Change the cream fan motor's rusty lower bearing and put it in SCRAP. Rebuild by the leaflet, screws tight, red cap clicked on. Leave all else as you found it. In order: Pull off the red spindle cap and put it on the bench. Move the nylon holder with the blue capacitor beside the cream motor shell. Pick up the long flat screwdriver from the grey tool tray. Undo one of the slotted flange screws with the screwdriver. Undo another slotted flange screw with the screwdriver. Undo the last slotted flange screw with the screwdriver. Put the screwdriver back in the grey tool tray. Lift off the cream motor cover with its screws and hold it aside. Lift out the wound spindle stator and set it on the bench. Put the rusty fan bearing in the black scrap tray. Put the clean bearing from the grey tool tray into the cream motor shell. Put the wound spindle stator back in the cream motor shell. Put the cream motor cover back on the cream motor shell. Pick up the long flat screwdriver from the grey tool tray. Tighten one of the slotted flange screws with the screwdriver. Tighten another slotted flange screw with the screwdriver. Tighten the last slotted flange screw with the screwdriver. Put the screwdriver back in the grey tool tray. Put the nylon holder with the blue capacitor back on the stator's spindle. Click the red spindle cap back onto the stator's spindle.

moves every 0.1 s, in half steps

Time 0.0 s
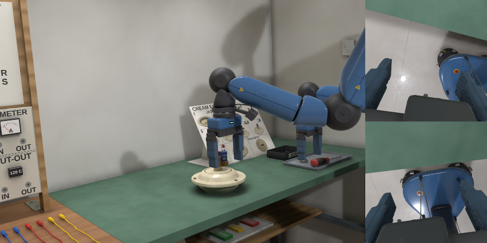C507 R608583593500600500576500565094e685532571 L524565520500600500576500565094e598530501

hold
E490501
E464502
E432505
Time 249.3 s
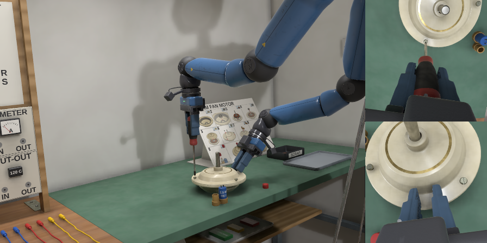C507 R542592599440574470455500590019e637520572 L504554587500600500535500406030e552497523

L499500503500390500500
L498500501500418500500
L498500501500446500500
L498500501500458500500
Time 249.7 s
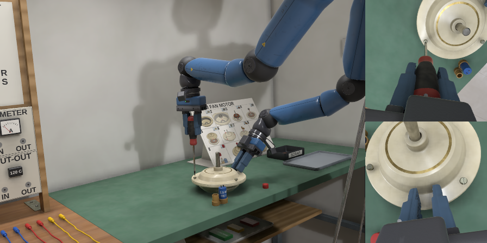C507 R542592599440574470455500589020e637520572 L504554587500600500586500449030e552497523

L498500501500460500500
L498500501500462500500
L498500501500462500500
L498500501500462500500
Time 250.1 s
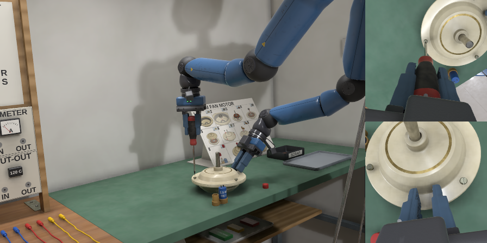C507 R542592599440574470455500589020e637520572 L504554587500600500597500477030e551496523

L498500501500462500500
L498500501500462500500
L498500501500462500500
L498500501500462500500
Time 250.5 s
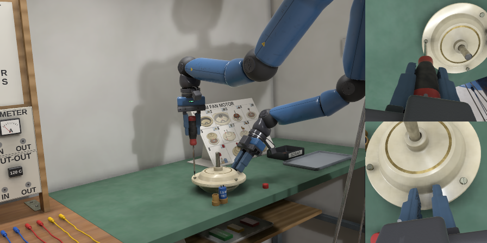C507 R542592599440574470455500589020e637520572 L503554587500600500600500506030e551496523

L498502501502456499500
L497502502502428499500
L496502501499400498500
L497500499499386498500
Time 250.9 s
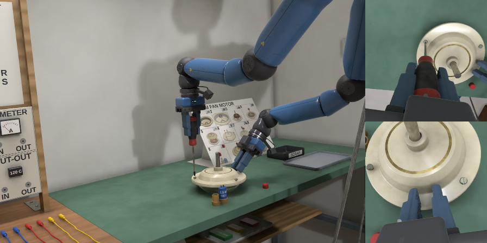C507 R542592599440574470455500589020e637520572 L503554588500600500584500554030e551496524

L497502499500384500500
L497504499500384500500
L497502499500392500500
L499500498500432500500
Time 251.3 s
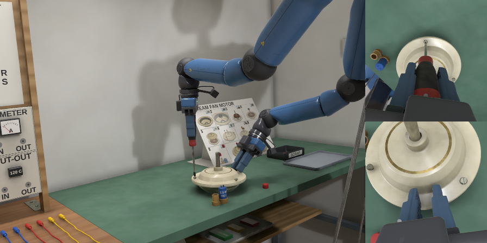C507 R542592599440574470455500589020e637520572 L503555587500600500514500599030e551496524

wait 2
L498500501500500500500
hold
L498502501500502500500
L500508500500514500500
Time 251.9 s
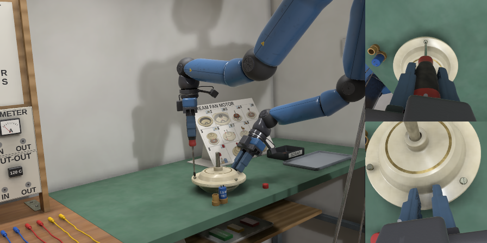C507 R542592599440574470455500589020e637520572 L503555587500600500504500600030e551496524

L500512500500534500500
L501510502500568500500
L501508502500600500500
L501508502500616500500
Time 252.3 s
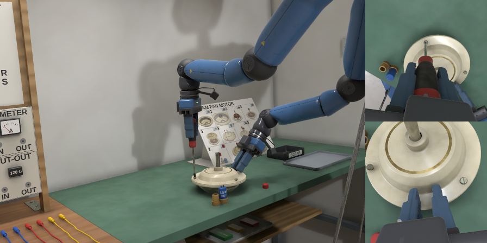C507 R542592599439574470455499590019e637520572 L503556588499600500551500586030e551496524

L501508502500618500500
L500508500500618500500
L502508499500620500500
L502508499500620500500
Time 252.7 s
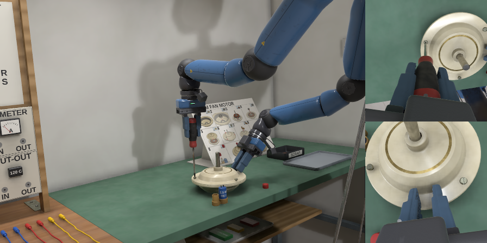C507 R542592599439574470455500590019e637520572 L503556588500600500599500514030e551496524

L502508499500618500500
L501508497500618500500
L501508497500620500500
L499508498500618500500
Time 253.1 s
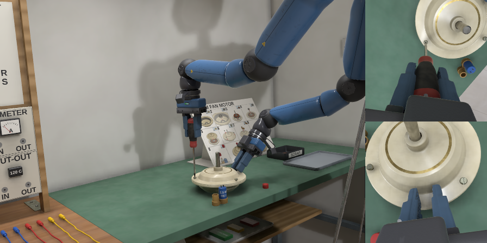C507 R542592599439574470455500590019e637520572 L504556587500600500580500440030e551496523

L499508498500618500500
L499508498500620500500
L498508497500620500500
L498504497502618499500
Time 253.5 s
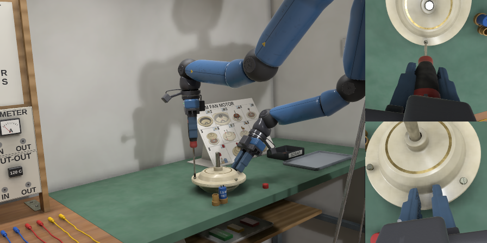C507 R542592599439574470455500590019e637520572 L504556587500600500492500400030e551496523

L496500498502606499500
L498494501500552500500
L501486502500488500500
L501488502500432500500
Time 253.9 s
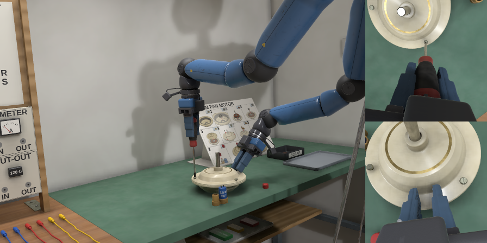C507 R542592599440574470455500589020e637520572 L503554586500600500455500411030e552497523

L501496502500398500500
L499500503500386500500
L499500503500384500500
L499500503499384498500
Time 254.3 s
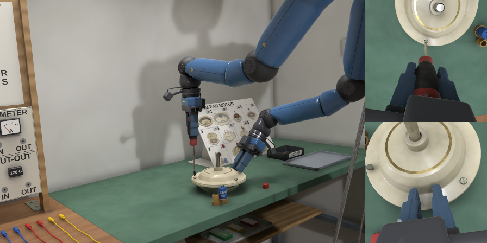C507 R542592599440574470455500589020e637520572 L504554587500600500534500406030e552497523

L499500503499384498500
L499500503500382500500
L498502504500382500500
L497502502500384500500
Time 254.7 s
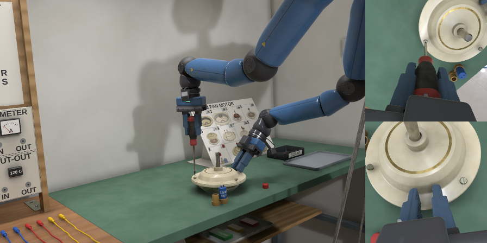C507 R542592599440574470455500589020e637520572 L504554587500600500591500457030e551496523

L497500502500384500500
L497502499500382500500
L497502499502382499500
L497502499502384499500
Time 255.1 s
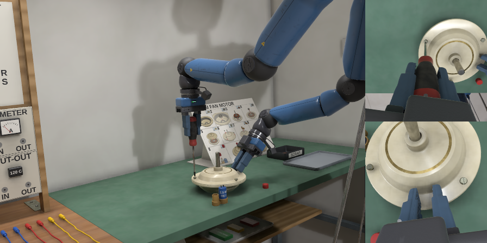C507 R542592599440574470455500589020e637520572 L503555587500600501585500553030e551496523

L496502501499392498500
L498502501499432498500
L498500501500476500500
L500500500
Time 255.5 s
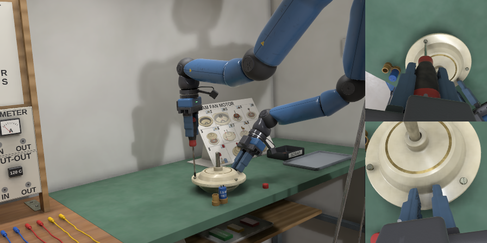C507 R542592599440574470455500589020e637520572 L503555588500600500547500588030e551496524

hold
L500500500500498500500
L497500499500492500500
L496502501500492500500
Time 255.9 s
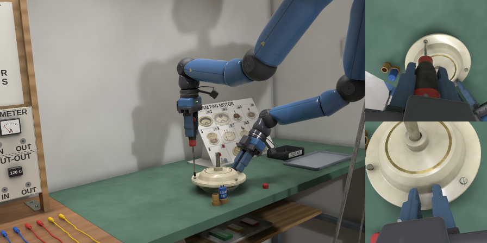C507 R542592599440574470455500589020e637520572 L503555587500600500544500590030e551496523

L497508499500506500500
L500512500500530500500
L500510500500568500500
L501508502500602500500
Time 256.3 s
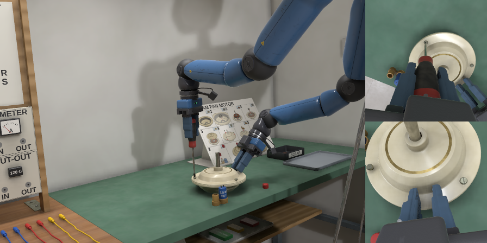C507 R542592599439574470455500590019e637520572 L503556587500600501565500576030e551496524

L501508502500616500500
L502508499500618500500
L502508499501618502500
L502508499501618502500
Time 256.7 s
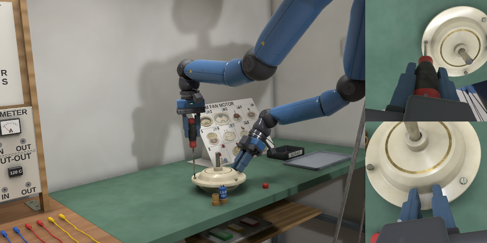C507 R542592599439574470455500590019e637520572 L503556587500600501600500499030e551496523

L502508499500620500500
L501508497500620500500
L501508497501620502500
L499508498501618502500
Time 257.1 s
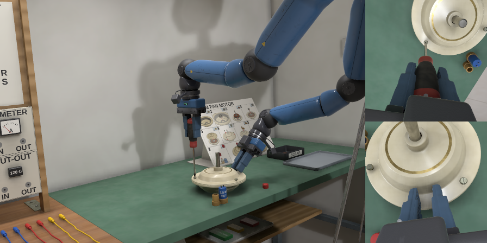C507 R542592599439574470455500590019e637520572 L504556587500600501561500421030e551496523

L499504498500618500500
L499500498500608500500
L499494498500552500500
L498486501500486500500
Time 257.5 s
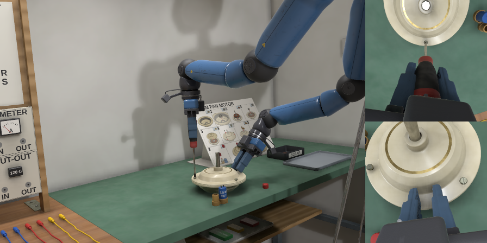C507 R542592599440574470455500589020e637520571 L504556587500600500497500400030e552497523

L498486501500432500500
L499494503500398500500
L499500503500386500500
L498500504500384500500
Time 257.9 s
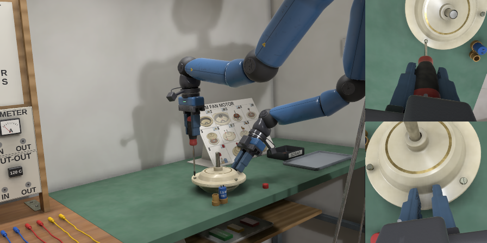C507 R542592599439574470455500589020e637520572 L504554587500600501560501420030e552497523

L498502504499384498500
L499502503499384498500
L498500501500384500500
L497500502500382500500
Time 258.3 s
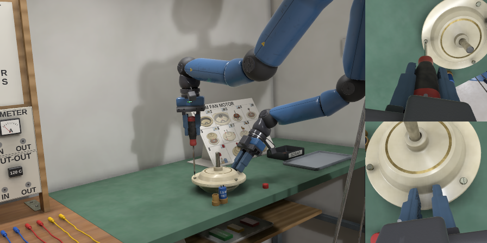C507 R542592599440574470455500589020e637520572 L503554587500600500599500485030e551496523

L496502501500382500500
L496502501500384500500
L497502499502384499500
L497502499502384499500
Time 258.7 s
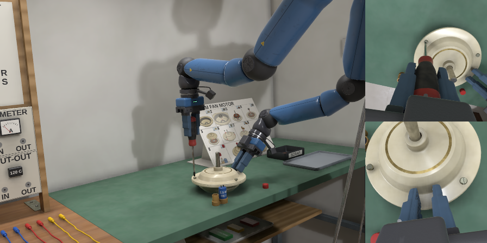C507 R542592599440574470455500589020e637520572 L503555588500600501566500575030e551496523

L499502498499382498500
L499502498499390498500
L497500499500432500500
hold
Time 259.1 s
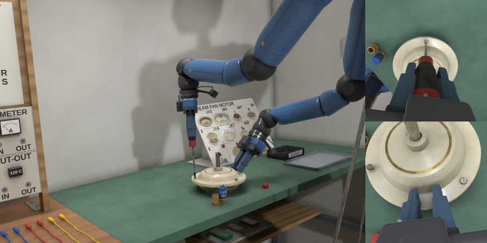C507 R542592599440574470455500589020e637520572 L502555587500600500499500600030e551496523

hold
L500502500500500500500
hold
L500500500500498500500
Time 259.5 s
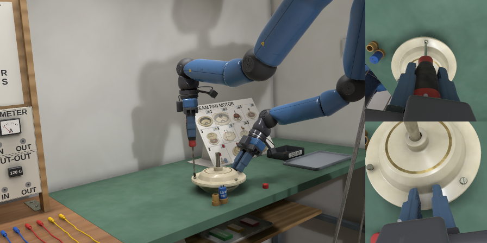C507 R542592599440574470455500589020e637520572 L502555587500600500497500600030e551496523

L501500502500494500500
L501500502500490500500
L500506500500506500500
L498512501500530500500
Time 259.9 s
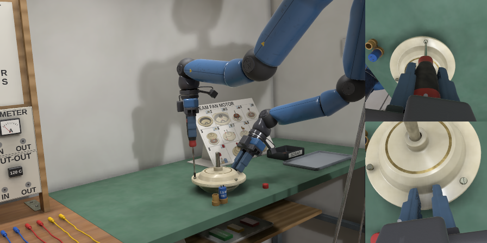C507 R542592599440574470455500589020e637520572 L503555587500600500493499600030e551496523

L498510501500568500500
L501508502500600500500
L501508502500616500500
L501508502500620500500
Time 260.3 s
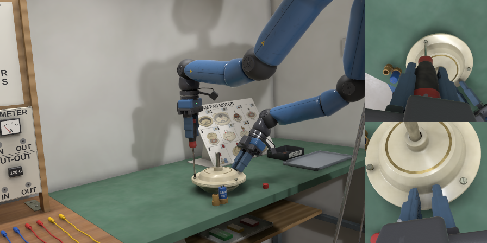C507 R542592599439574470455499590019e637520572 L503556587500600500559500581030e551496524

L500508500500618500500
L502508499500618500500
L502508499501618502500
L502508499500620500500
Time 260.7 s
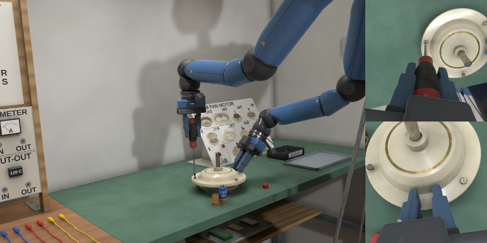C507 R542592599439574470455500590019e637520572 L503556587500600500600500505030e551496523

L502508499500620500500
L501508497500618500500
L499508498500618500500
L499508498500620500500
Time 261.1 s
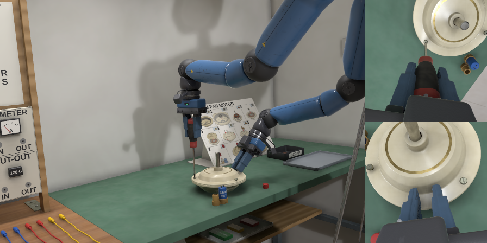C507 R542592599439574470455500590019e637520572 L504556587500600500566500425030e551496523

L499508498500620500500
L499508498502618499500
L498504497502618499500
L499500498500608500500
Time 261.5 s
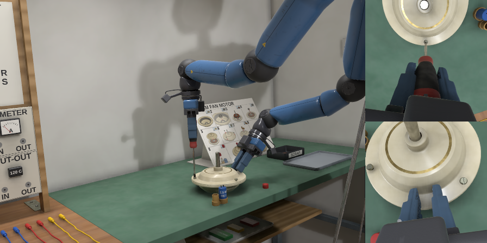C507 R542592599439574470455500590019e637520572 L503556586500600501483500402030e552497522

L500494500500552500500
L500488500499486498500
L499488503499432498500
L499494503500400500500
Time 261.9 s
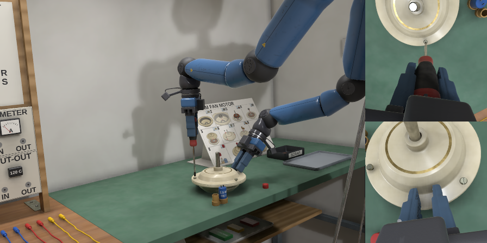C507 R542592599439574470455500590020e637520572 L504554586500600500483500401030e551497523

L499498503500386500500
L499500503500384500500
L499500503500384500500
L499502503500384500500
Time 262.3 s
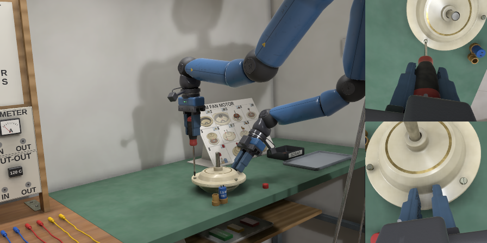C507 R542592599440574470455500589020e637520572 L504554587500600500565500424030e552497523

L498502504500384500500
L498500504502382499500
L497500502502382499500
L497502499499384498500
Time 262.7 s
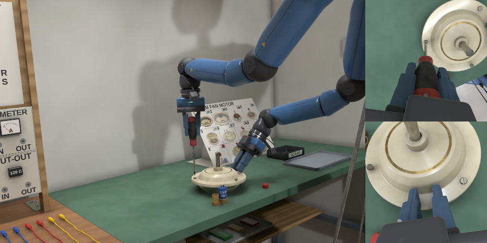C507 R542592599440574470455500589020e637520572 L503554587500600501600500491030e551496523

L497502499499384498500
L497502499500382500500
L497502499500382500500
L498502501500392500500
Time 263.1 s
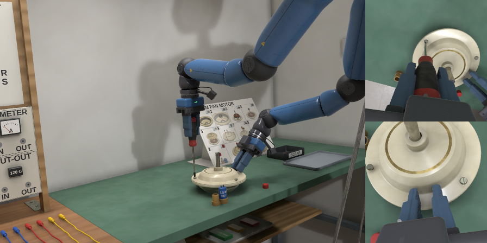C507 R542592599440574470455500589020e637520572 L503555587500600500570500572030e551496523

L498502501500432500500
hold
hold
hold
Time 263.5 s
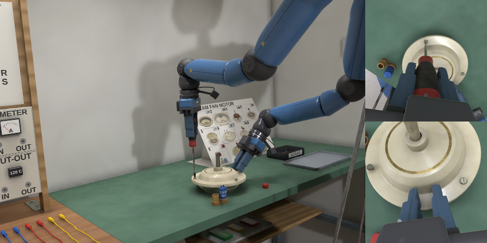C507 R542592599440574470455500589020e637520572 L503555587500600500535500594030e551496523

L497500499500490500500
L497500499500486500500
L498506501500502500500
L501512502500528500500
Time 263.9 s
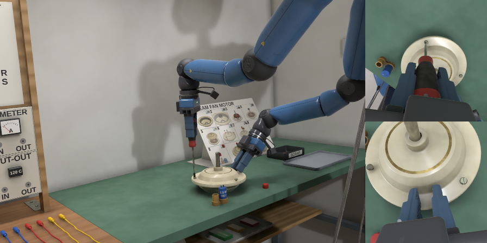C507 R542592599440574470455500589020e637520572 L503555587500600500530500595030e551496524

L501510502500568500500
L501510502502602499500
L503510501502616499500
L503510501500620500500
